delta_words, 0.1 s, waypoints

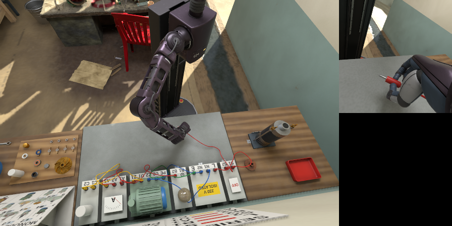R 106 981 392, -10 98 19, 69 -7 72, 3, tips 15 26 90, 16 44 92, 6 38 52, -9 35 47, -18 35 43. Base. Camera 1026, 3 89 46, 100 -3 0

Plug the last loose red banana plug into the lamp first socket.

R left 2 up 43 near 54 tipnear 13 cw 7 tipright 24 close 3t502517490i505480482m500500500r500500500l500500500 B500500500
